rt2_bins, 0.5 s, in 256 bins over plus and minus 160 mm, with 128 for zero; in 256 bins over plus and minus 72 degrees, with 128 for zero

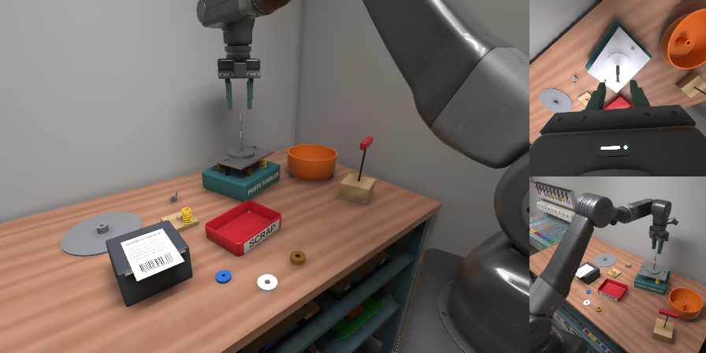R 693 -288 252, 0 0 -100, -71 -70 0, 44. Base. Camera 183 348 402, 50 -76 -42, -83 -56 0

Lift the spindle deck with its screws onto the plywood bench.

0 128 128 79 128 128 128 154 128 128 128
